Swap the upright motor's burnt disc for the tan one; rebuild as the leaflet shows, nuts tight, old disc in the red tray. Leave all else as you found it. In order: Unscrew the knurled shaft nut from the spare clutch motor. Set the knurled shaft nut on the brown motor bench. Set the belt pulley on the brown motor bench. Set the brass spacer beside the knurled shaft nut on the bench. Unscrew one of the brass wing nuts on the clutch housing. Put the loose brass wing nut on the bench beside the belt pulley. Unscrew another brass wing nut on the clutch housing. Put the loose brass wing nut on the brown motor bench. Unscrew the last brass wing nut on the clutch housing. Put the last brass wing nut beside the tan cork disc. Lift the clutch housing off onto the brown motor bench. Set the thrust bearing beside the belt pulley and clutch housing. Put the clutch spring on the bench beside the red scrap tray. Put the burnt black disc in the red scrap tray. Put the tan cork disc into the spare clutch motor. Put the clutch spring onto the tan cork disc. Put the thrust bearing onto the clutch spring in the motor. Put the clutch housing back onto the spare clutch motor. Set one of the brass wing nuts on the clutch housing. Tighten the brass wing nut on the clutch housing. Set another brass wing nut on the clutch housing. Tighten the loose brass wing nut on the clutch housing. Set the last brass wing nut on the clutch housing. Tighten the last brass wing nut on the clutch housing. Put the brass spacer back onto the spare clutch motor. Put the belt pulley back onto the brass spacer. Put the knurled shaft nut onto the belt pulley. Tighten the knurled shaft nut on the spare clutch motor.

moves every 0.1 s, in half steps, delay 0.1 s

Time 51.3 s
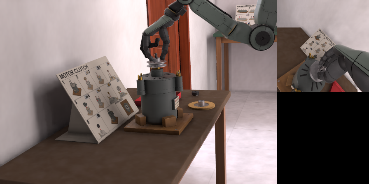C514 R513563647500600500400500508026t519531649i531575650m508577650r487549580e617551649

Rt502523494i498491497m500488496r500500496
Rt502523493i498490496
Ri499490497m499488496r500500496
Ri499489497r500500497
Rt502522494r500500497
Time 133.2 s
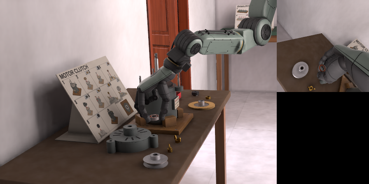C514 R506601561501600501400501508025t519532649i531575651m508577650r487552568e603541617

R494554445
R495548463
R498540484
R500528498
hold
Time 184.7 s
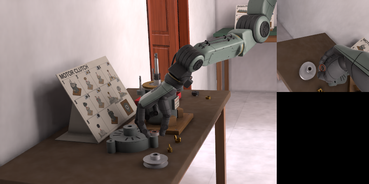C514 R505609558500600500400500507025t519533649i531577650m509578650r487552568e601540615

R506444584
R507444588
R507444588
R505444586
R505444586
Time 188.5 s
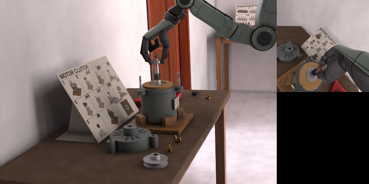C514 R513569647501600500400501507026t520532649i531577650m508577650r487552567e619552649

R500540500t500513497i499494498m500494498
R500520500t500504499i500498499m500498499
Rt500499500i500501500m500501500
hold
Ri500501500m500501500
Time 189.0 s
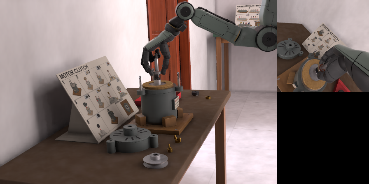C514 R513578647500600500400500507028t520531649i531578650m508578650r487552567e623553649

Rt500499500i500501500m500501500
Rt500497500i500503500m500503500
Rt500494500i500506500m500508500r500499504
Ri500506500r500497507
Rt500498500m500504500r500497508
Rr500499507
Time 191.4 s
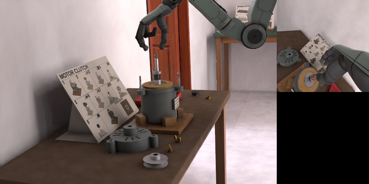C514 R510553642500600500400500508043t520525649i531587650m508587650r487549580e608549647

R466566432t500499500i500501500m500501500
R464568430t500497500i500503500m500503500
R464570430t500499500i500501500m500501500
R464570432t500496500i500503500m500503500
R464570432t500499500i500501500m500501500
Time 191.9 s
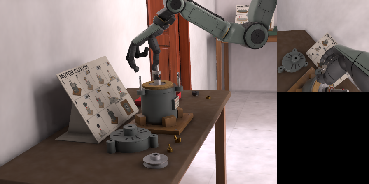C514 R500571623501600500400501508048t520523649i531590650m508590650r487549580e607548642

R464570430t500496500i500504500m500504500
R464568430t500499500i500501500m500501500
R464568430t500496500i500503500m500503500
R464568432t500499500i500501500m500501500
R468568441t500497500i500503500m500503500
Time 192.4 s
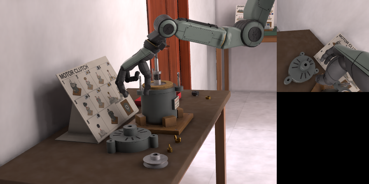C514 R490591604501600501400501508055t519519649i531593650m508593650r487549580e600545635

R475566452
R486556472m500502500
R496542489
R500522498
hold
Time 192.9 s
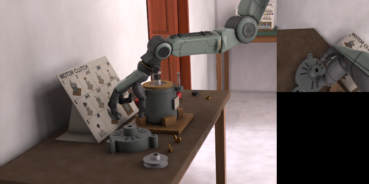C514 R484607593501600500400501507061t519516649i531596650m508596650r487549580e593540629

R500500500
hold
hold
hold
R498514500
R498528498
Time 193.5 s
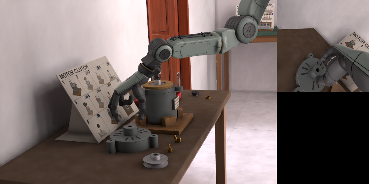C514 R484608593500600500400500507061t519516649i531596650m508597650r487549580e593540629

R499538496
R499542496
R498536500
R500524500
R502512500
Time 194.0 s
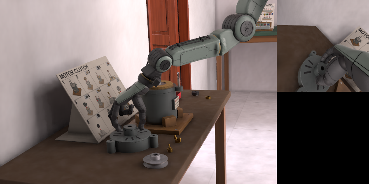C514 R484617593501600500400501507061t519516649i531596650m508597650r487549580e591538628

R502504500
hold
Rt500503500i500498500m500498500
Rt500506500i500495500m500495500
Ri500495500
Rt500505500i500495500m500495500
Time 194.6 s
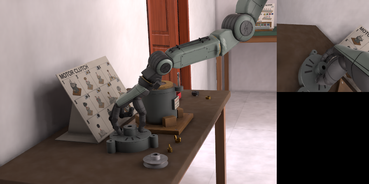C514 R484619593500600500400500507054t519520649i531593650m508593650r487549580e591538627

Rt500504500i500494500m500495500
Rt500504500i500494500m500495500
Rt500500499i500494500m500495500
Rt500501500i500499500m500499500
Rt501514497i499494498m500495498r500500498
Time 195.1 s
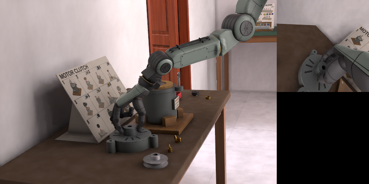C514 R484619593500600500400500507045t519523649i531585650m508587650r487549580e591538627

Rt502527494i498489497m500489496r500500496
Rt503536490i498484496m499484495
Rt503534490r500500496
Rt503534490i498482496m500484495r500500497
Rr500500497
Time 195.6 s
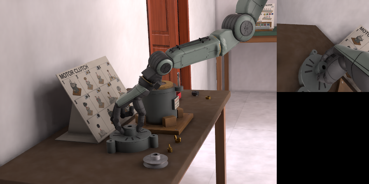C514 R484619593500600500400500507040t519527649i531585650m507587649r487549575e591538627

Rm500484495r500501497
hold
Rr500501497
R500496500
R500478502r500501497
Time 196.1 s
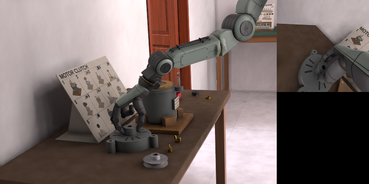C514 R484619593500600500400500507040t519526649i531584650m508586650r487550570e591538627

R500452502
R499420504
R503396509
R508386513
R508388513
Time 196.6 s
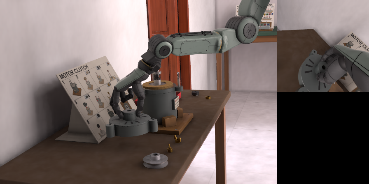C514 R485601594500600500400500508040t519526649i531584650m508586650r487551568e594541629

R508388515
R508388515
R508388515
R509388518
R509388520
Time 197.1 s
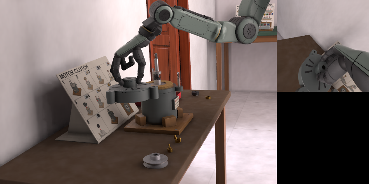C514 R487572599500600500400500507040t519526649i531584650m508586650r487551568e595541631

R511388524
R517394535
R527404549
R535418564
R541434577
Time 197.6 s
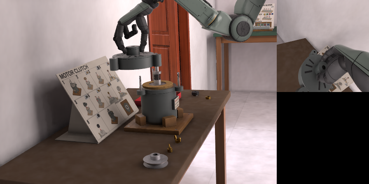C514 R492546608500600500400500507040t519526649i531584650m508586650r487551568e590539632

R547456588
R551472593
R550480595
R551484593
R546492586
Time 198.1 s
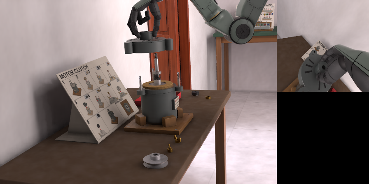C514 R506538633500600499400500507040t519526649i531584650m508586650r487551568e594543642

R539504575
R525530548
R513554520
R505556505
R502542500
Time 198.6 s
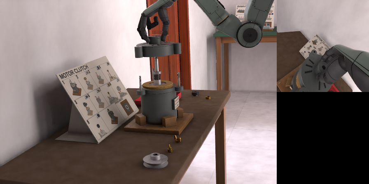C514 R513546646500600500400500507040t519526649i531584650m508586650r487551568e605547649

R500532500
R500528502
R502528500
R502528500
R502526500
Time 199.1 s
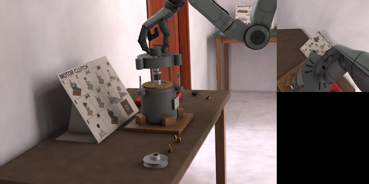C514 R513557646501600500400501507040t519526649i531584650m508586650r487551568e612550649

R502522500t505534489r500501499
R502510500
hold
hold
hold
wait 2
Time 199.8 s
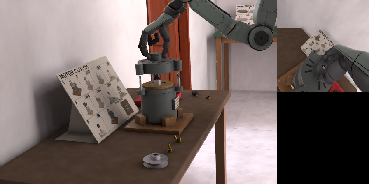C514 R513561647500600500400500507040t520527649i532585650m508587650r487552567e615551649

hold
R502492500
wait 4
R500496500
R500498500t503533490i497482495m500483494
R502502500
R502506500
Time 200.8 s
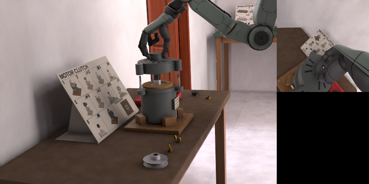C514 R513562647500600500400500507040t520527649i531585650m508586650r487552567e616551649

R502506500
R502506500
R500506500
R500504500
R502500500
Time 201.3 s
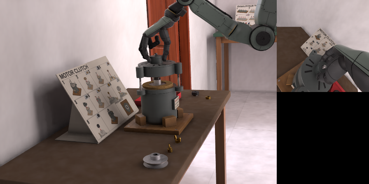C514 R513565647500600500400500507040t520527649i531585650m508586650r487552567e617551649

hold
hold
R500496500
R500508500
R500522500
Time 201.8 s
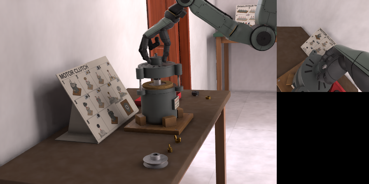C514 R513566647500600500400500507040t520527649i531585650m508586650r487552567e618552649

R502536500
R502542500
R502536500
R502528500t501526493i498486496m500488496
R502512500t500509499i499495499m500496499
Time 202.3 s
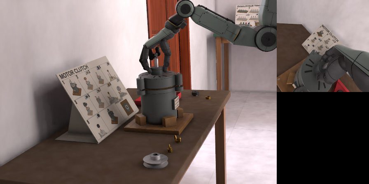C514 R513578647501600500400501507040t520526649i531585650m508586650r487552567e623553649

Rt500499500i500501500m500501500
hold
Ri500501500
R500500500t500500499i500501500m500501500
Rt500498500i500503500m500503500
Rt500494500i500506500m500507500r500499504
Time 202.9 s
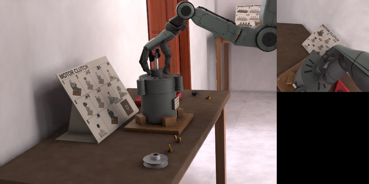C514 R513577647500600500400500507046t520523649i531587650m508589650r487552567e623553649

Rt500493500i499506500m500507500r500497507
Rt500496500m500503500r500497509
Rt500499500m500499500r500498507
Rt500501500r500500505
Rr500500503
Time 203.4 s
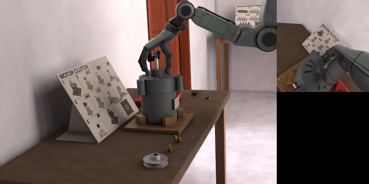C514 R513577647500600500400500507057t520518649i530594650m508594650r487548578e623553649

hold
hold
R500480500
R500456500
R500432500
R500418500
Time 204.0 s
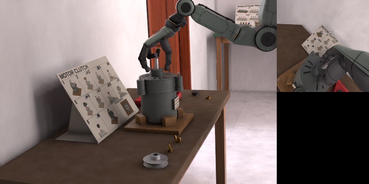C514 R513573647500600500400500507057t520518649i530594650m508594650r487548579e621552649

R500414500
R500420498t499501500i500499500
R500444488
R502472474500498500500t500502500i500498500m500498500
R504508458500496500500t500503500
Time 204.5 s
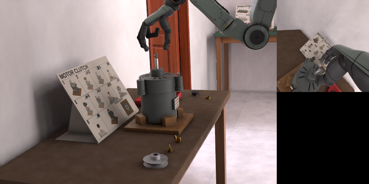C514 R513552646500600500400500508056t519519649i530593650m508594650r487548579e611550649

R504538444500494498500t501507499i500496499m500496499r500500498
R506556434500492498500t500502500i500499500m500498500r500500501
R507564428500492500500t500503500i500497500m500498500r500501500
R507566424500492502500t499499500i500499500r500500501
R507566424498494502500t500503500i500498500m500498500
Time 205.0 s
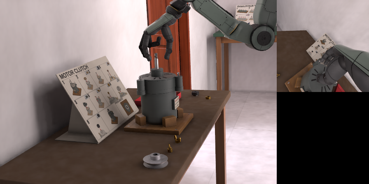C514 R515564628501600501400501501047t520524648i530589650m508590650r487549579e618551644

R507566426498494502500t500508499i500496499m500496499r500500498
R507566426500492502500t500502500i500497500m500497500r500500501
R507566424498492500500t500501500r500500501
R505566424498492500500t500504500i500497500m500497500r500500498
R505566426498492502500t500498500i501500500m501500500r499500500
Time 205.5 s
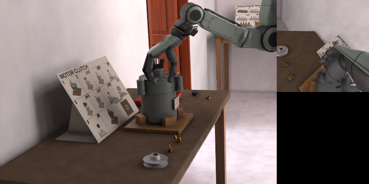C514 R516581609501600501400501495039t520528648i530586650m508586650r487548580e622552642

R507566424498492502500t500503500i500498500m500497500r500500499
R507566424500494502500t500499500i500499500m500499500r500500502
R505564424498494502500t500502500r500500501
R505564426498492502500t501510498i500495499m500495498r500500498
R507566428498492500500t500501500i500498500m500497500r500500501
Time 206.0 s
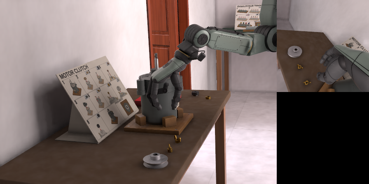C514 R518600588500600501401500488035t520530648i531583650m508584650r486548579e622552638

R506566436498494500500t500501500m500499500r500500501
R503562450498496502500t500505500i500497500m500497500r500500498
R502552470t500498500i500501500m500501500r500500501
R500538488t500503500i500498500m500497500r500500499
R498520498t499496501i500501500m500501501r500500502
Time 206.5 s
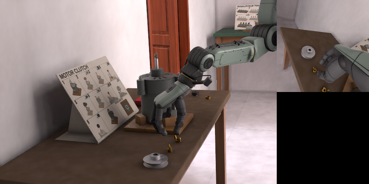C514 R519617572500600501401500483025t520536648i531580649m508579649r486548578e618550632

hold
R500498502r500500501
Rt500498500m500501500
hold
hold
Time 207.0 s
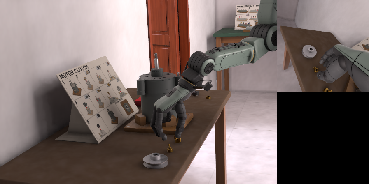C514 R519619572500600500401500483030t519531648i531580650m508581650r486548580e617550632

hold
R496514497500496500500
R495528495500494500500
R495538495500494500500
R496540497500496500500
R498536500500498500500
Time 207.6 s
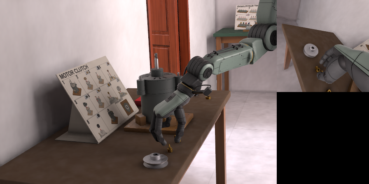C514 R518626571500600500402500479030t519531648i531581650m508581650r486548580e615549630

R500526500
R500512500
hold
hold
Rt500501500m500498500
Rt500505500i500497500m500495500
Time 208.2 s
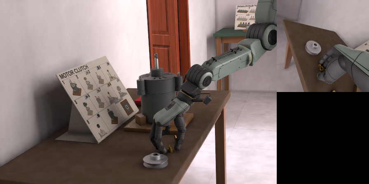C514 R518631571500600500402500479031t519531648i531581650m508581650r486548580e614549630

hold
Rt500504500i500497500m500495500
Rt500504500i500496500m500495500
Rm500495500
Rt500504500i500496500m500495500
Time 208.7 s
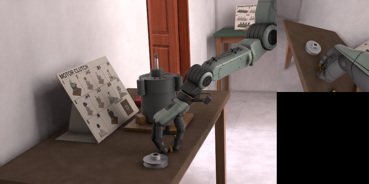C514 R518631571500600500402500479018t520537649i531576650m508573650r486548580e614549630

Rt500504500i500496500m500495500
Rt500504500i500496500m500495500
Rt499500500i500496500m500499500
Rt500499500i500496501
Rt500503499i499500500m500498499
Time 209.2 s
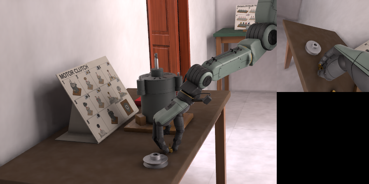C514 R518631571500600500402500479011t520539649i531570650m508568650r486548580e614549630

Rt501509498i499499499m500495498r500500498
R502502500t501514497i499497498m500494498r500500496
Rt501510497m500496498
Rt501510497m499495498r500500496
Ri500495498m499494497r500500497
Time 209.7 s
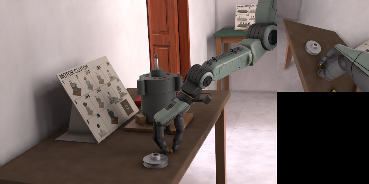C514 R518631571500600500402500479008t520541648i530571650m508567650r486548575e614549630

Rt501510497r500500497
Rt501512496i499494498r500501497
R500496500r500501497
R498478500r500501497
R497458504m500494498r500501497
